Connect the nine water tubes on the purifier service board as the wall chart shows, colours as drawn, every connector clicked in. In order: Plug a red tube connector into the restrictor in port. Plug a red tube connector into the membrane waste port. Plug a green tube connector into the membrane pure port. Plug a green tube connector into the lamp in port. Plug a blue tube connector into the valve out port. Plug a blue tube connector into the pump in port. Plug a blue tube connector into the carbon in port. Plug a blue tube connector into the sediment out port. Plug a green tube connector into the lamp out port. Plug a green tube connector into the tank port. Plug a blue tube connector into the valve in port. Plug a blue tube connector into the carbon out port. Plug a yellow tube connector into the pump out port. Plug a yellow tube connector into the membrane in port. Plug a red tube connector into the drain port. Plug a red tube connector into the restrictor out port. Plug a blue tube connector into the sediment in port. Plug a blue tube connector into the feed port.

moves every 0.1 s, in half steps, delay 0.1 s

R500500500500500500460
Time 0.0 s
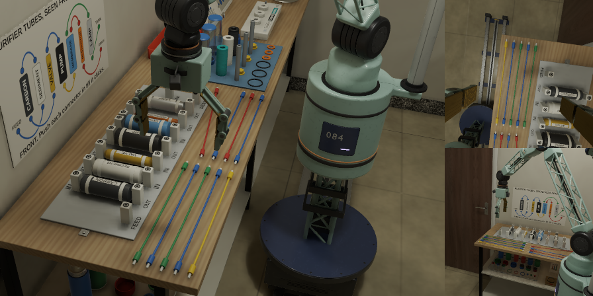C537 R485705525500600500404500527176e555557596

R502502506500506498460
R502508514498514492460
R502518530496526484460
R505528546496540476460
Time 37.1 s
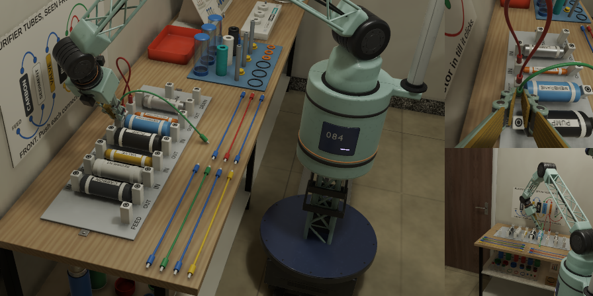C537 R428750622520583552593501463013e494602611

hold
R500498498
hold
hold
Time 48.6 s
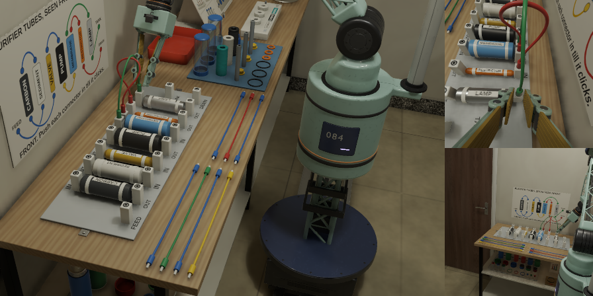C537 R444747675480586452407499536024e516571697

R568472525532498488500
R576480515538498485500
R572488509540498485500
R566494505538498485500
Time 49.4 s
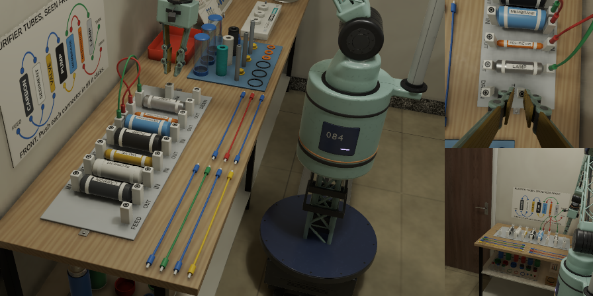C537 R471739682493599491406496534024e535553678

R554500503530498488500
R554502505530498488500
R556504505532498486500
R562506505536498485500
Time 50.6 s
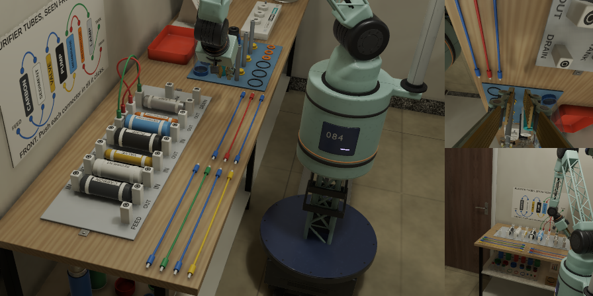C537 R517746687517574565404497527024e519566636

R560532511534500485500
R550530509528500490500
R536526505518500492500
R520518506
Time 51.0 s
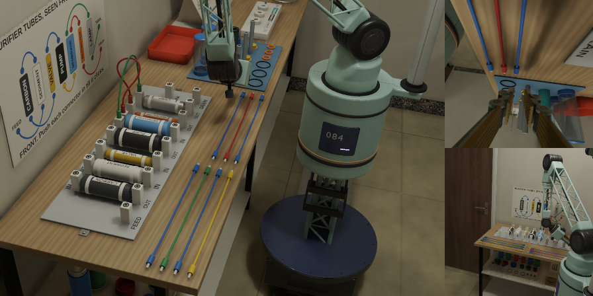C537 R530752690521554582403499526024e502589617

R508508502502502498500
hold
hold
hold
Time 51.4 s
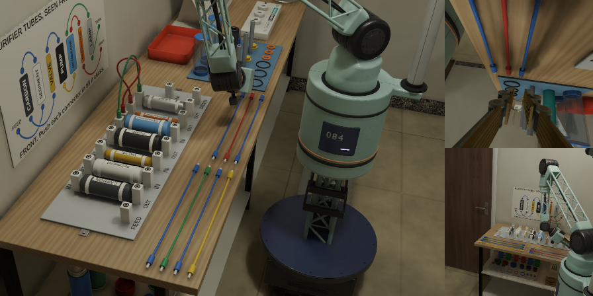C537 R533754690522550584403500526024e498595613

R500516500
R500534498
R498548498
R500552498
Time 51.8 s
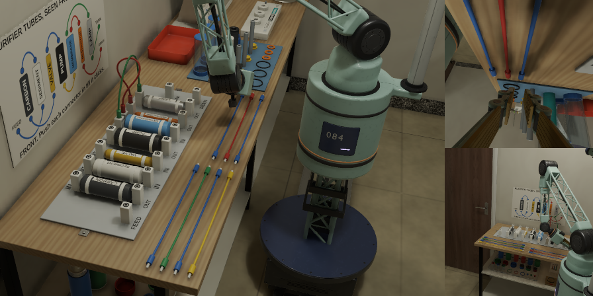C537 R533758690523550583404500526024e496599613

R500540498
R500524498
R500510500
hold
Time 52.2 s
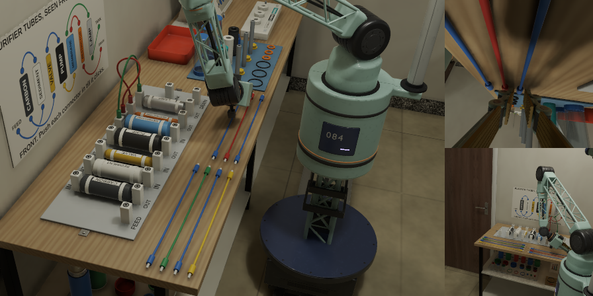C537 R533766690523549584404500527024e490609610

hold
hold
hold
R500500500500500500476
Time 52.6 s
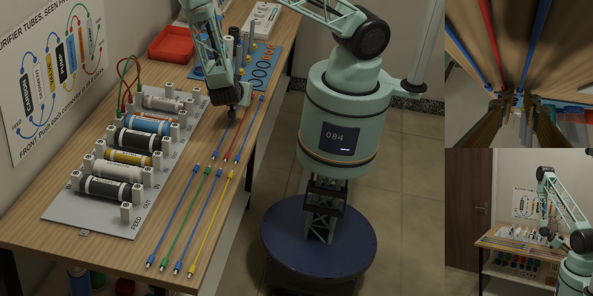C537 R533767690523550584404500526024e490609610

hold
hold
hold
hold
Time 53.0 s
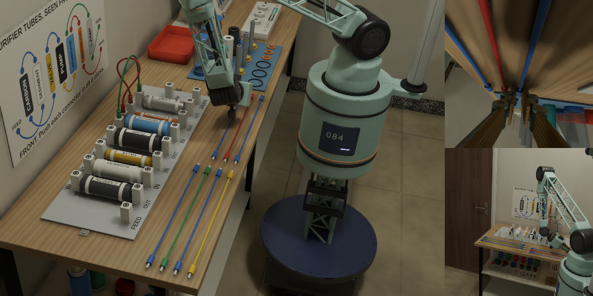C537 R533767690523550584404500526014e490609610

hold
R500498500
R500490500
R500480500
R500464500
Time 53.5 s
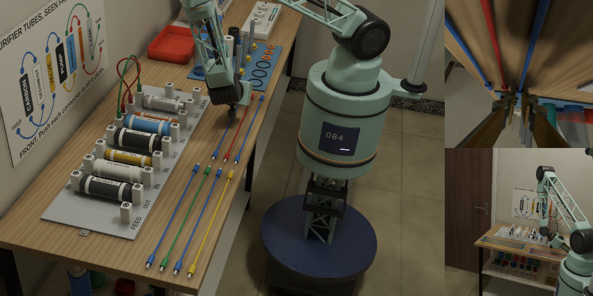C537 R533765690523550584404500526013e490608610

R500448500
R502442500
R502444500
R500458500
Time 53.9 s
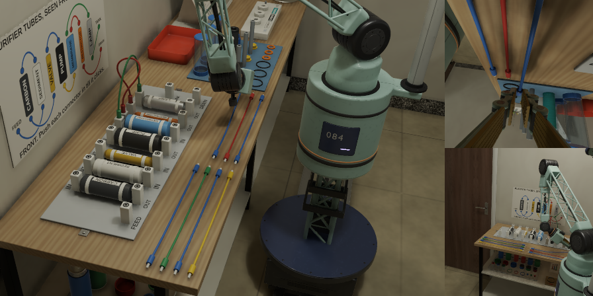C537 R533754690522551583403500526013e498596613

R500474502
R498488502
hold
hold
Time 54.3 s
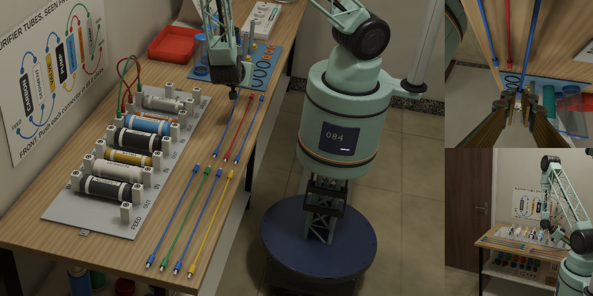C537 R533749690523551583404500526013e503589615

hold
R496488492496500502500
R488474484492500504500
R482458476486502506500
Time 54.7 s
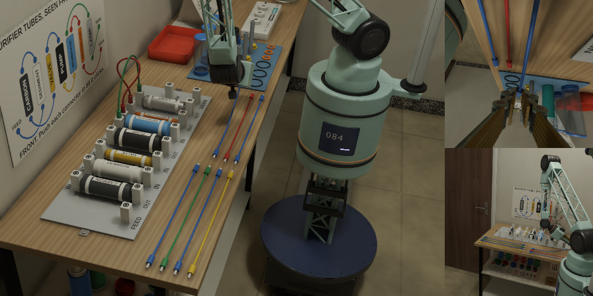C537 R532748689522552583403500526013e504588615

R474448470484504506500
R471442464482506508500
R465442461480504508500
R461442457480504508500
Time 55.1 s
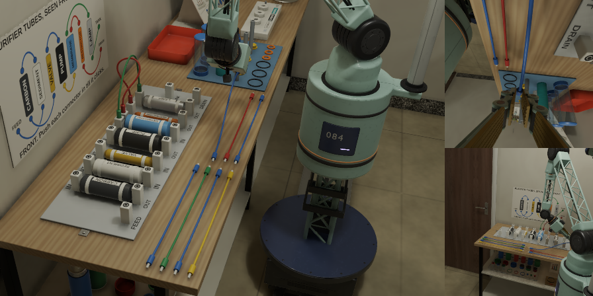C537 R526736681521563575404497529013e521568623

R453440449478504510500
R445440443474506512500
R439444439472506512500
R433452435472506512500
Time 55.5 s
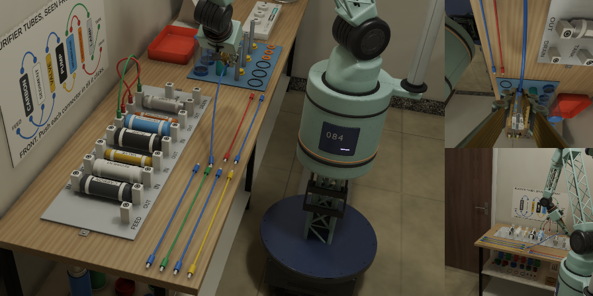C537 R517724671518575564405495532013e542551632

R429462433472506514500
R427470433470504514500
R425478433470504514500
R423484435470504514500
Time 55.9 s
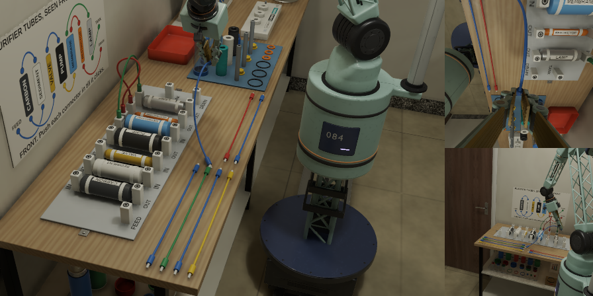C537 R501714655512589544407494537013e555543639

R421492435468504514500
R421498435468504516500
R419504437468504516500
R421510437468504516500
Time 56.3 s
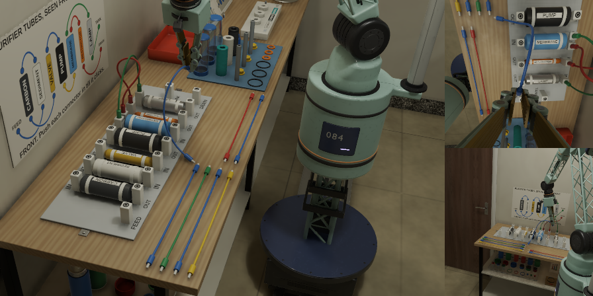C537 R484713641504597525409493542013e556543642

R421514439466506517500
R421518441466506517500
R421522443466504519500
R421526443468504518500
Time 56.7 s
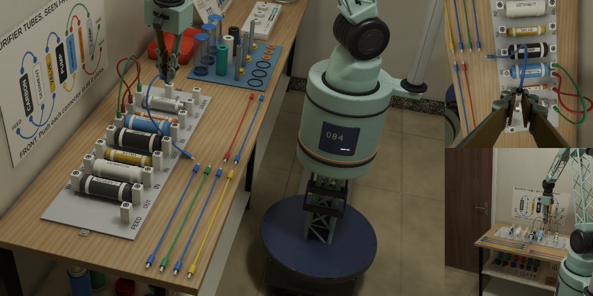C537 R467716627496600504412494547013e550545643

R425528447468504516500
R427532449468504516500
R433532451470504516500
R439530457472504514500
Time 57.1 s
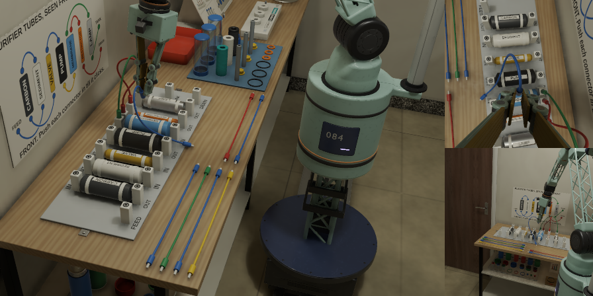C537 R451722616486598484414496551013e540550644

R441530461474504514500
R445532463476504512500
R447534465478504512500
R445536465480504512500
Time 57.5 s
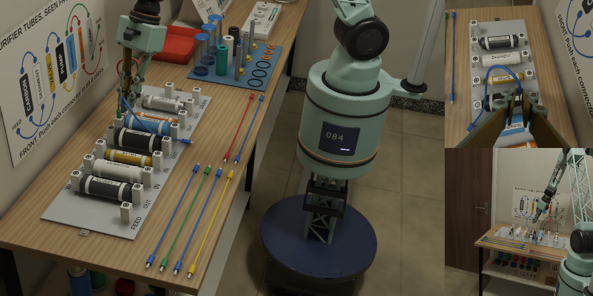C537 R439729607478593470416498553013e530556645

R447538465482504508500
R449540465486502506500
R456540469490502506500
R464536475
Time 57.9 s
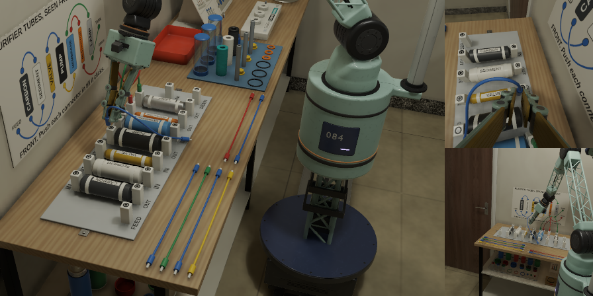C537 R428737599474588461416499555013e519565644

R476528482
R484520488
R492510494
hold
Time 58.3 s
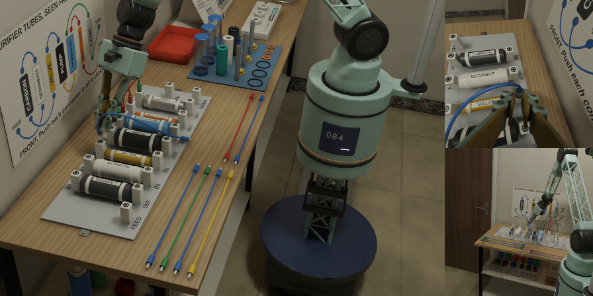C537 R423742596472587460417499555013e512571642

hold
hold
R500502500
hold
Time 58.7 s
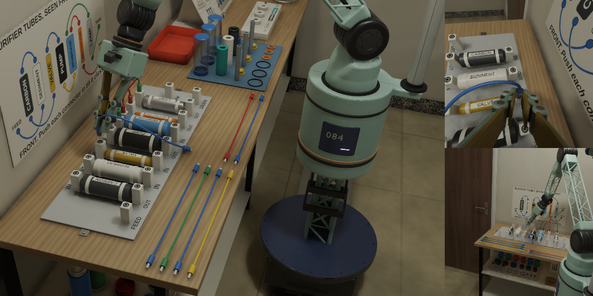C537 R423743595472587460417499556013e512571641

hold
hold
hold
hold
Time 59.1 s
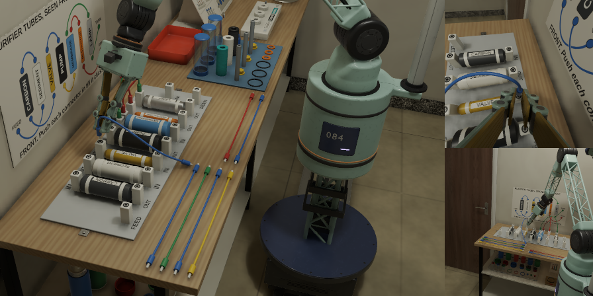C537 R423743595472587460417499556013e512571641

hold
hold
hold
hold
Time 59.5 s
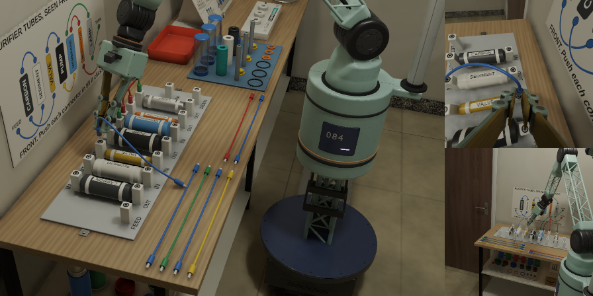C537 R423743595472587460417499556013e512571641

hold
hold
hold
hold
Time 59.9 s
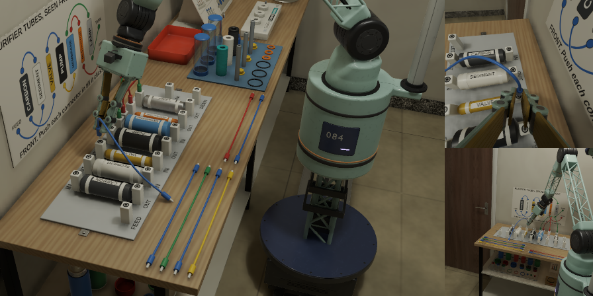C537 R423743595472587460417499556013e512571641

hold
hold
hold
hold
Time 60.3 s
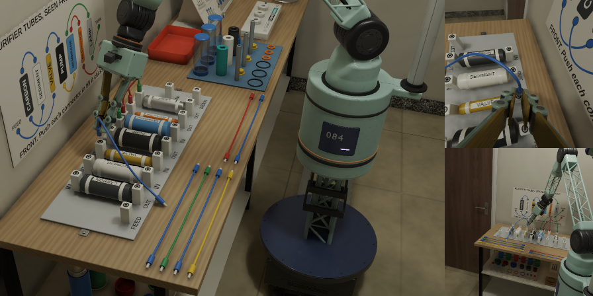C537 R423743595472587460417499556013e512571641

hold
hold
hold
R500506502
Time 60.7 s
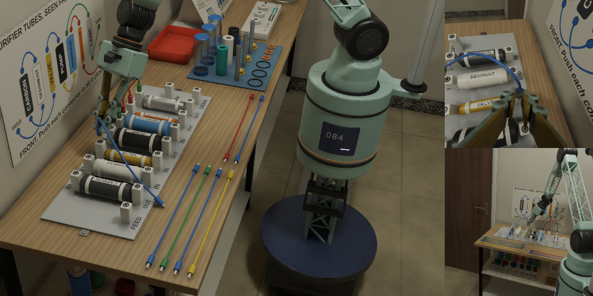C537 R423743595472587460417499556013e512571641

R500514502500500502500
R498518500
R500514500
R500514500
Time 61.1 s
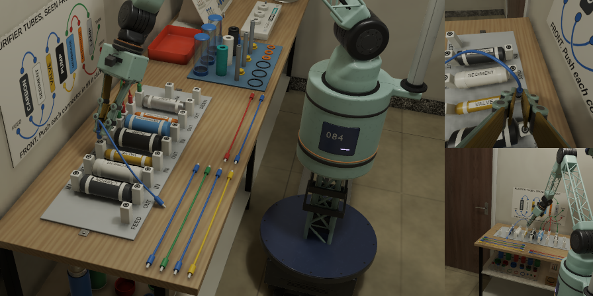C537 R423746595471587460417498556013e510573641

R500516500
R498520500
R498522500
R498522500500500500500
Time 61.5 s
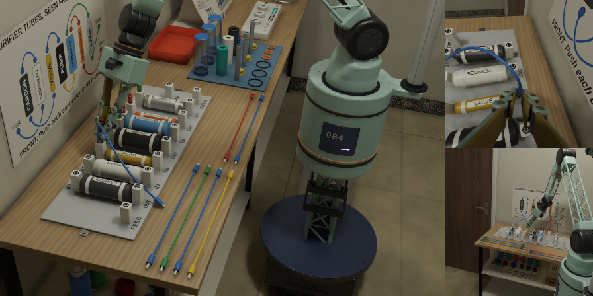C537 R423748596471587459417498556013e509574641

R498526498
hold
R500518498
R500510498
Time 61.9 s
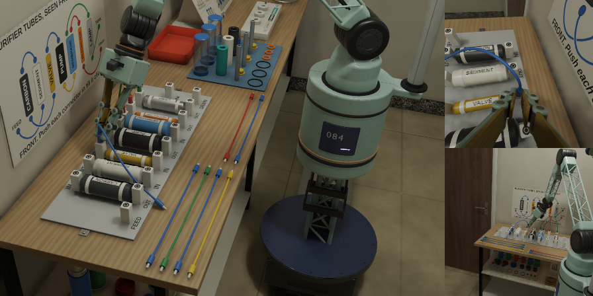C537 R423749596471586458417498555013e507576642

R500502498
hold
hold
R498502498500500500514
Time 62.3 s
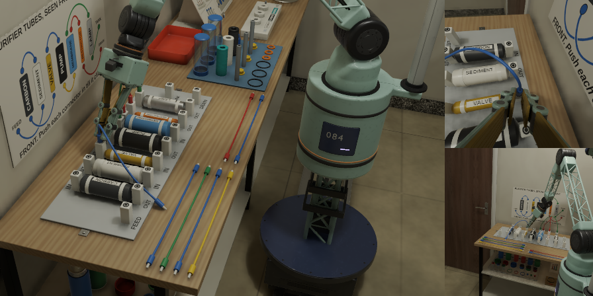C537 R423749596471587459417498556013e508575641

R498500500500500498510
hold
hold
R500500500
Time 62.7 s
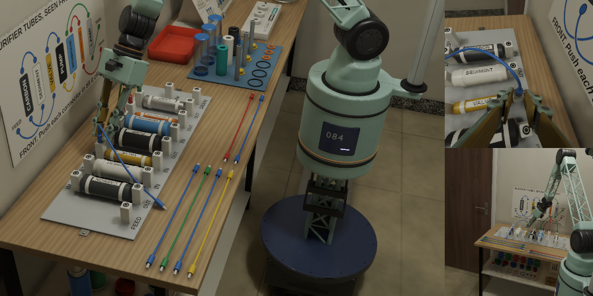C537 R423749596471587459417498556024e508575641

R504494506
R510488512
R524478516498504496500
R536472513494508490500
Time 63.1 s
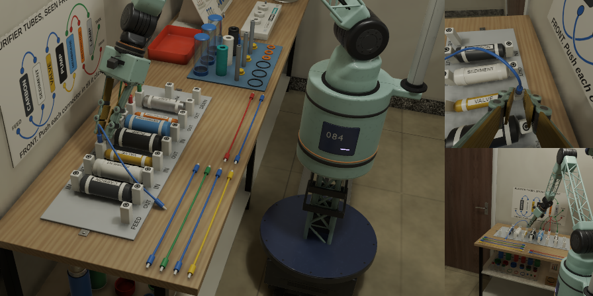C537 R425747597471587459417499556024e509574642

R550470497488516480500
R560474477484524470500
R561482461483528464500
R557484451485528460500
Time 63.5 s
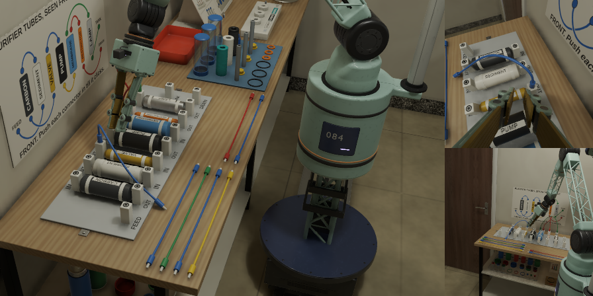C537 R436741596478586455428517567024e515568644

R553488445487528460500
R549490443491528460500
R545492443495526460500
R543494441497528460500
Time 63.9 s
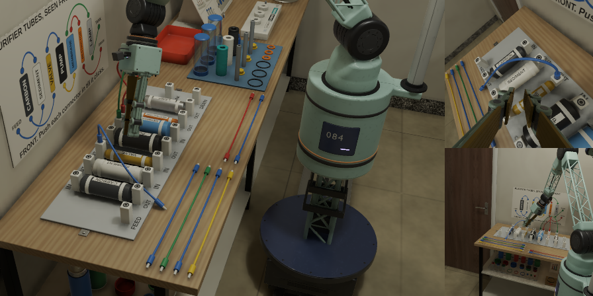C537 R446739586490587452449537578024e518566639

R539496439501528460500
R537496439505526462500
R531500440507526466500
R529502438510528468500
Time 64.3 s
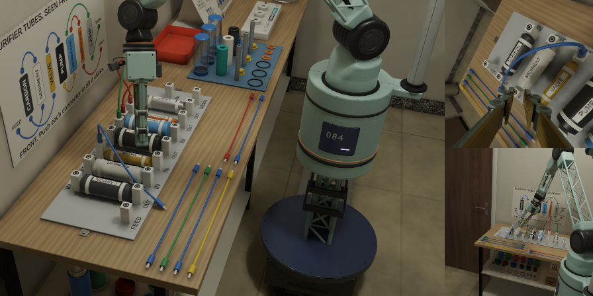C537 R455737571506589455483545588024e519568631

R525506436512528468500
R521510438516528470500
R517516438518530472500
R515520440520532474500
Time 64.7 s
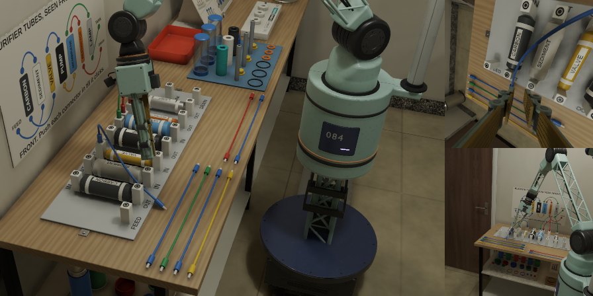C537 R461739558518591463513535593024e518572620

R511530446520530478500
R509534454518524484500
R506530468512516490500
R502522482506510494500
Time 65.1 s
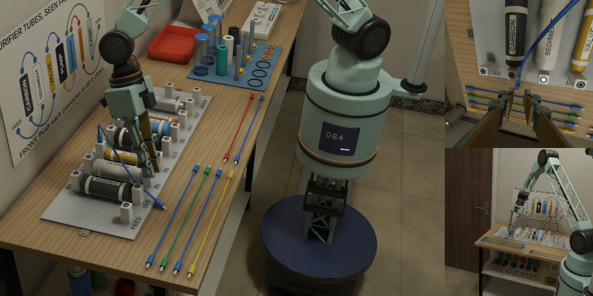C537 R463745547526593473536517592024e514580608

R502512492502506498500
hold
hold
hold
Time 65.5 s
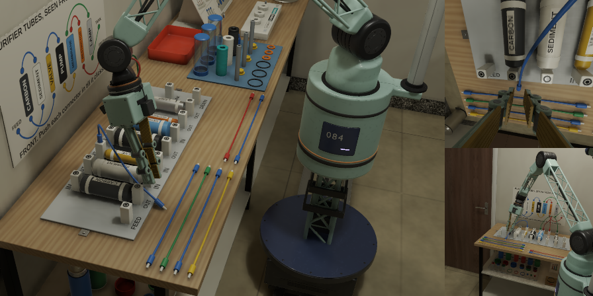C537 R463747545526593474539514591024e513583604

R504512496
R508526492
R512544488500498500500
R514552484
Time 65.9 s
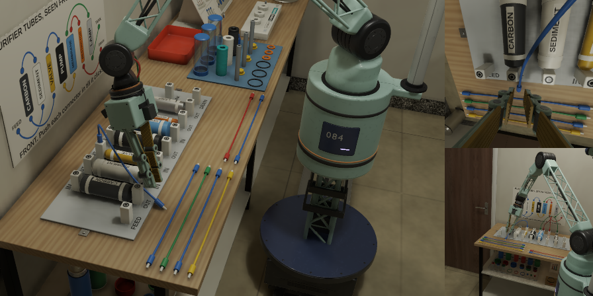C537 R465751544526593474539515591024e512584603

R516556484
R514548486500500502500
R510530492
R504516494
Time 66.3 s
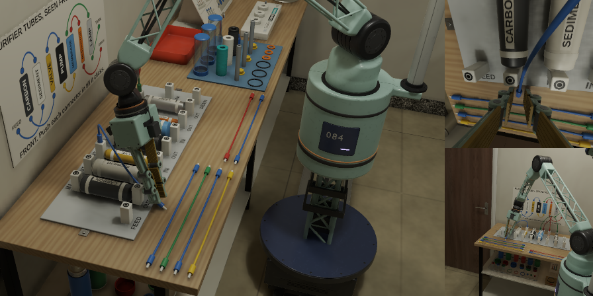C537 R468762541527593474538514591024e509591598

hold
R500502500
hold
R500500500500500500476
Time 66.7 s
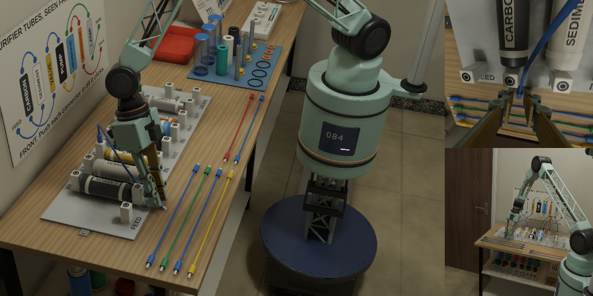C537 R468764540526593474538515591024e509592597

hold
hold
hold
hold
hold
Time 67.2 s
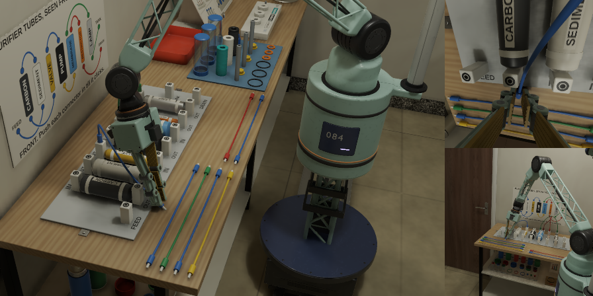C537 R468764540526593474538515591014e509592597

hold
R498492502
R496480506
R494464510
R490452510
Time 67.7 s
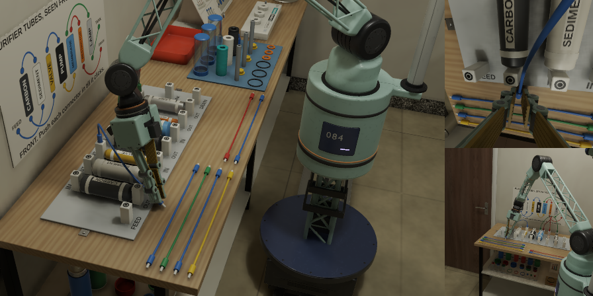C537 R467761541526593474538515591013e509590598

R490448512
R490448512
R492460508
R494476504
